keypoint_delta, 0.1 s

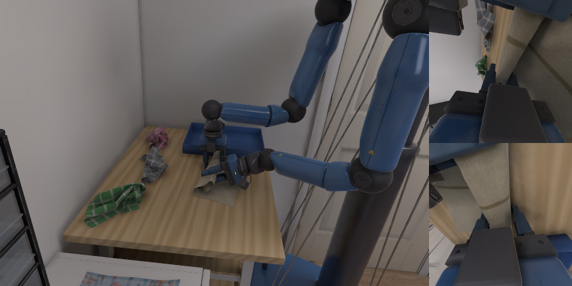R 36 563 953, 10 99 -2, -98 11 19, 53. L 7 547 841, -91 41 7, 41 91 -4, 23. Base. Camera 583, 3 44 90, 100 -6 0

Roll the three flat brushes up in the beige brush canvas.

R500499500496501500505500500 L500500500498496500501504500 B500500500
